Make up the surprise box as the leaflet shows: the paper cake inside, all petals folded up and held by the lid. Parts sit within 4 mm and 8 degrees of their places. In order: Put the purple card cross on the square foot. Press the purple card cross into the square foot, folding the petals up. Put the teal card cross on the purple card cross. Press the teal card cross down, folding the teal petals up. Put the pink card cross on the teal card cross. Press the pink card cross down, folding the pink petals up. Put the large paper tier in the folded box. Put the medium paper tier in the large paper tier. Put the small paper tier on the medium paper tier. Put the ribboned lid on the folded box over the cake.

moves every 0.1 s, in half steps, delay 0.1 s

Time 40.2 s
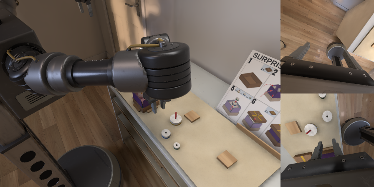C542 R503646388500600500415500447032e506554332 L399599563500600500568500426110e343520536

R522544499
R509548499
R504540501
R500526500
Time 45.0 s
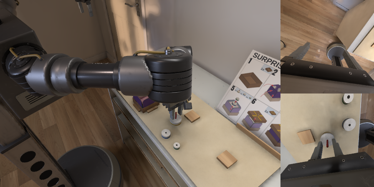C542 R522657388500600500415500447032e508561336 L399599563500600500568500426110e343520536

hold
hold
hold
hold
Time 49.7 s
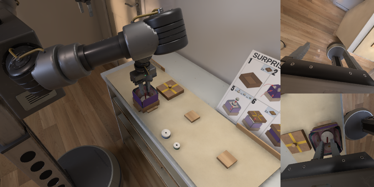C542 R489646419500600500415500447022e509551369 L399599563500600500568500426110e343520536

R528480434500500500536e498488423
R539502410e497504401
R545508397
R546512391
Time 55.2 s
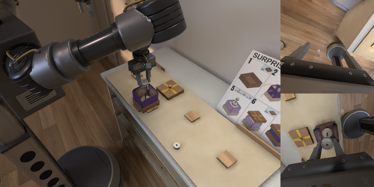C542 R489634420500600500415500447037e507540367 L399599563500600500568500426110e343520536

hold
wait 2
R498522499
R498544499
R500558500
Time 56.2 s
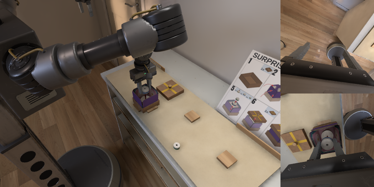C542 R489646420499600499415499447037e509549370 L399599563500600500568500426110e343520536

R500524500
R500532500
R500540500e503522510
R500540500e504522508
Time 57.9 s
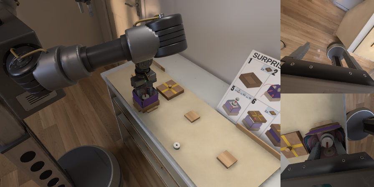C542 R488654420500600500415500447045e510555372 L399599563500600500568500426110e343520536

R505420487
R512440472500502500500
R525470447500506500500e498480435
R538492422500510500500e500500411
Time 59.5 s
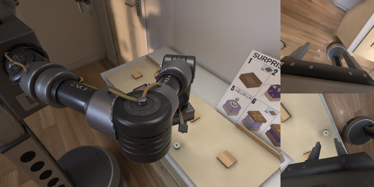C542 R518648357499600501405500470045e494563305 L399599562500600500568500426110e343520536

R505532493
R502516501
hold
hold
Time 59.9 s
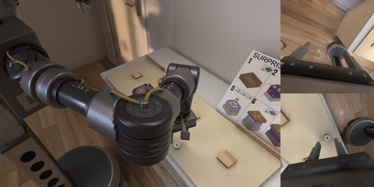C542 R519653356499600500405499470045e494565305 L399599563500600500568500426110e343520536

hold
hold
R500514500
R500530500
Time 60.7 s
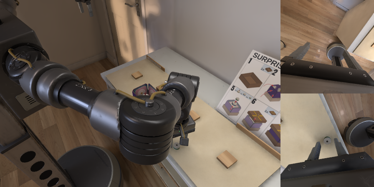C542 R519662356499600500405499470045e495567306 L399599563500600500568500426110e343520536

R502516501
hold
hold
R498498499500500500471
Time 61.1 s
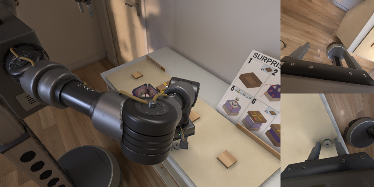C542 R519666355500600500405499470045e496569307 L399599563500600500568500426110e343520536

hold
R500500500
hold
hold
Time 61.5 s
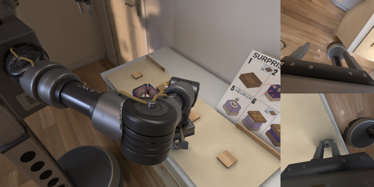C542 R519665355499600500405499470023e496569307 L399599563500600500568500426110e343520536

hold
R500500500501500498493
R500500500501500498504
hold
hold
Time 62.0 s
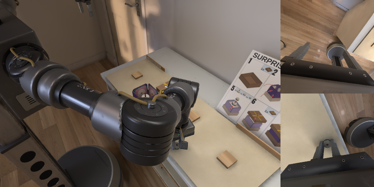C542 R519665355500600500405500470023e495569307 L399599563500600500568500426110e343520536

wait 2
R499478504
R495458509
R485446529
R475448551499500502500
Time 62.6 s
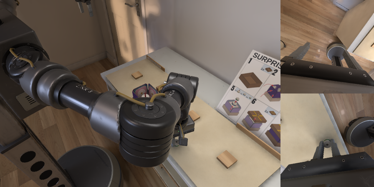C542 R518660357500600500405500470023e495568306 L399599562500600500568500426110e343520536

R465452574
R459456590
R454458598
R454458598e537458588
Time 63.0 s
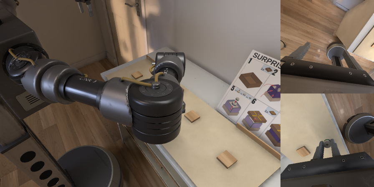C542 R511650373500600500405500470023e500564314 L399599563500600500568500426110e343520536

R455458596e531446590
R455458596e526444594
R453458596
R452458598e512444602
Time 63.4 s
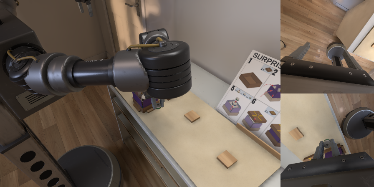C542 R501642392500600500405500470023e507554333 L399599563500600500568500426110e343520536

R455458596e502440607
R456460593e497448603
R462470582e496468588
R470486566e496484571
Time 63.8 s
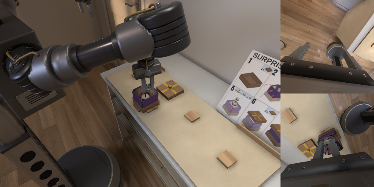C542 R492633412500600500405500470023e508543355 L399599563500600500568500426110e343520535

R481510540e498500546
R491524520
R497526508
R499518502
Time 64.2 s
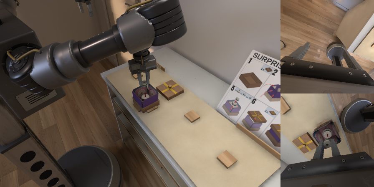C542 R489636420500600500405499470023e507542366 L399599563500600500568500426110e343520536

R500510500
hold
hold
hold
R499520497
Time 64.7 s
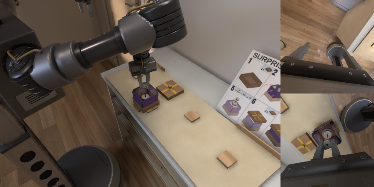C542 R489637420500600500405500470023e508544367 L399599563500600500568500426110e343520536

R499540497
R498546499
R500538500
R500528500
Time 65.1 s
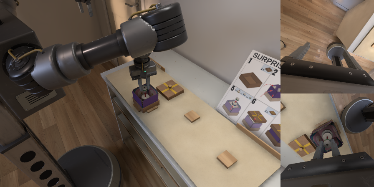C542 R489644419499600500404499470023e509548369 L399599563500600500568500426110e343520536

R500522500
R500520500
R500524500
R500528500
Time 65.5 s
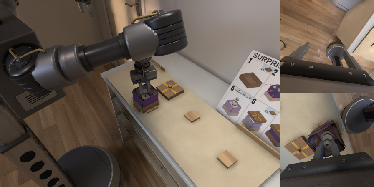C542 R489649420500600500405500470023e510552370 L399599563500600500568500426110e343520536

R500528500
R498518499
hold
hold
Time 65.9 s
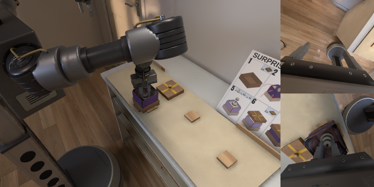C542 R489654419499600500405499470023e510556371 L399599563500600500568500426110e343520536

hold
R500500500500500500510
hold
hold
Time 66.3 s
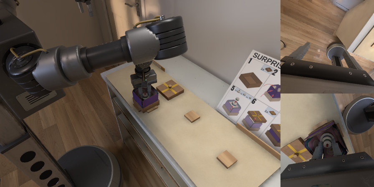C542 R489654420500600500405500470033e510556371 L399599563500600500568500426110e343520536

hold
R500492500
R500474500
R502452501e494462492
R505436504e490448492
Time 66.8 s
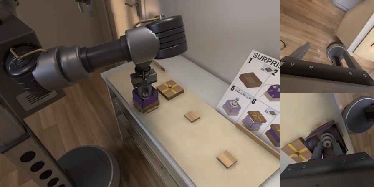C542 R489653420500600500405500470033e510555370 L399599563500600500568500426110e343520536

R514436509500498500500e490454492
R534458523500492500500e494474500
R557480535500486500507
R579500547500482500500
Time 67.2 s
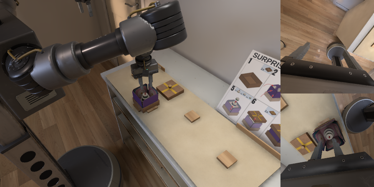C542 R492641422500600500405500468033e508546369 L399599562500600500568500426110e343520536

R590508556500478500500
R594510559500478500500
R588514557501478498500
R569524544501484498500
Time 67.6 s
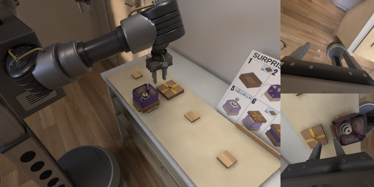C542 R509641432499600500411499455040e508548376 L399599563500600500568500426110e343520536

R549536530501488498500
R526540516
R511536506
R502520501
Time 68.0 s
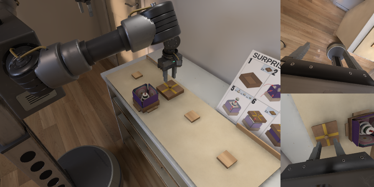C542 R520647439499600500415499447040e507552385 L399599563500600500568500426110e343520536

hold
hold
R500522500
R502544501e500522513
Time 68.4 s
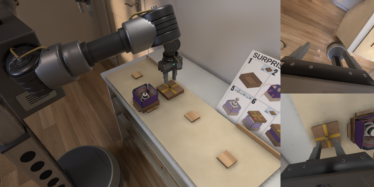C542 R520650439500600500415500447040e507554385 L399599563500600500568500426110e343520536

R500554500
R500544500
R500526500
R501510498
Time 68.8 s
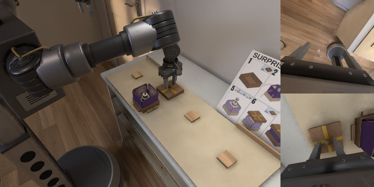C542 R521659440500600500415500447040e507559387 L399599563500600500568500426110e343520536

hold
R498500499500500500469
hold
hold
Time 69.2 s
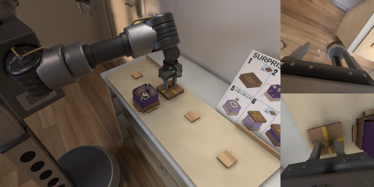C542 R521660439500600500415500447040e507560388 L399599563500600500568500426110e343520535

hold
hold
hold
hold
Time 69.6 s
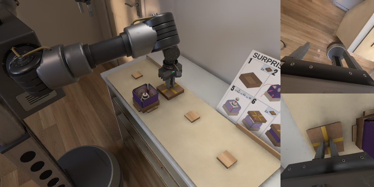C542 R520661440500600500415500447017e507560388 L399599563500600500568500426110e343520535

hold
R500478500
R500454500
R497424497
R490406492
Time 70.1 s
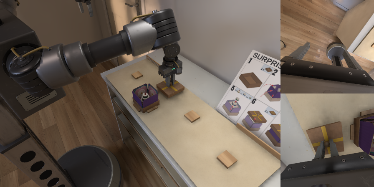C542 R521656440500600500415500447017e507557387 L399599563500600500568500426110e343520535

R471404479499500504500
R449414465500500506500
R428436451502500507500
R417456442501500509500
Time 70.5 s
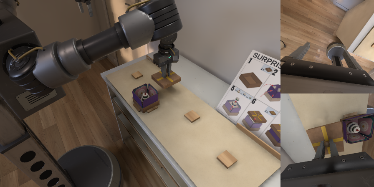C542 R515638436498600501415499447017e507546379 L399599563500600500568500426110e343520535

R412470439500500511500e502480435
R415478442500500511500e501484439
R430496452
R449512465500500506500
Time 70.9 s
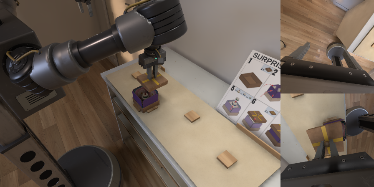C542 R496630423493600502415495447017e507541365 L399599562500600500568500426110e343520536

R469526480
R486532493
R496524499
hold
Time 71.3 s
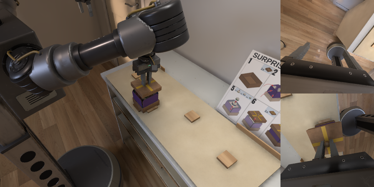C542 R491635419490599502416493447017e508544362 L399599563500600500568500426110e343520535

hold
hold
hold
R501510498
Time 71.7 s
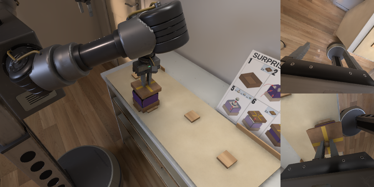C542 R491636419490600502416493447017e508545362 L399599563500600500568500426110e343520535

R499520497
R496522499
R494514500
R491508501
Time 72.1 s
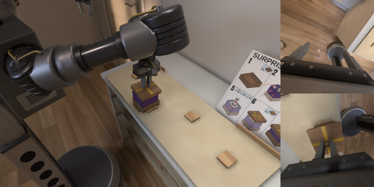C542 R490639419490599502416493447017e509547362 L399599563500600500568500426110e343520535

R490504503
R493506502499500496500
R496510501498500493500
R497514501497500490500
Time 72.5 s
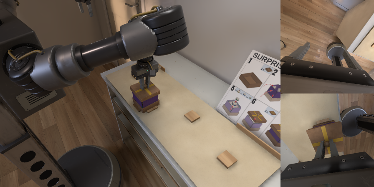C542 R489641419492600502415494447017e509547364 L399599563500600500568500426110e343520535

R498516499498500489500
R498516499499500491500
R500514500499500496500
R501508498499500497500
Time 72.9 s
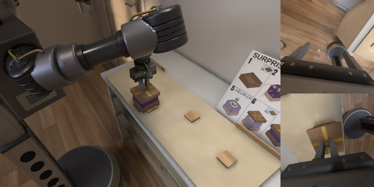C542 R488644420498600501415499447017e509548368 L399599563500600500568500426110e343520535

R501504498
hold
hold
R501504498500500500518
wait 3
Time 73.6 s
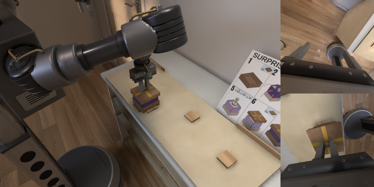C542 R488644420499600501415500447017e509549368 L399599563500600500568500426110e343520535

hold
hold
hold
hold
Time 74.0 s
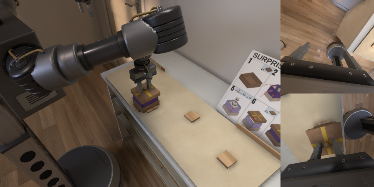C542 R489645419499600500415500447035e509549368 L399599563500600500568500426110e343520535

R500490500
R500472500
R500446500e491458490
R500422500
R498410499
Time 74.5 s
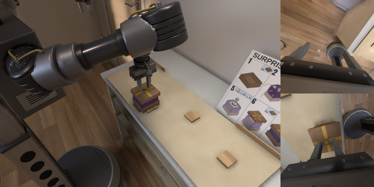C542 R489641419499600500415500447035e508545367 L399599563500600500568500426110e343520536

R498410499
R499422502e479446486
R500442500e477446492
R500466500e482460498
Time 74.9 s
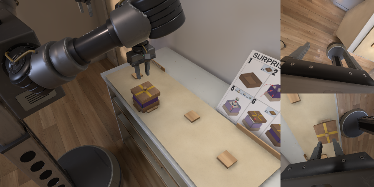C542 R489622419500600501415500447035e505533363 L399599563500600500568500426110e343520536

Re490480499
hold
hold
hold
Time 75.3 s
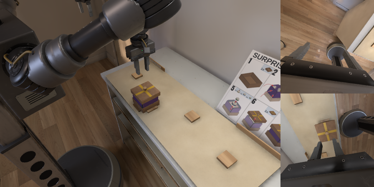C542 R488617419499600500415500447035e502528362 L399599563500600500568500426110e343520536

hold
hold
hold
hold
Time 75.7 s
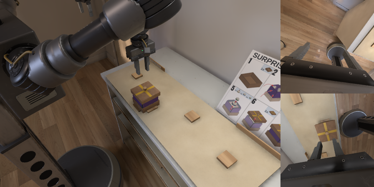C542 R489617419499600500415500447035e502528362 L399599563500600500568500426110e343520536

hold
hold
hold
hold
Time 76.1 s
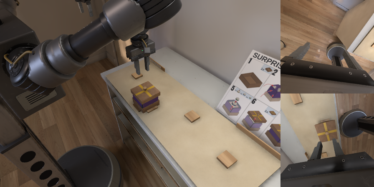C542 R489617419499600500415500447035e502528362 L399599563500600500568500426110e343520536

done
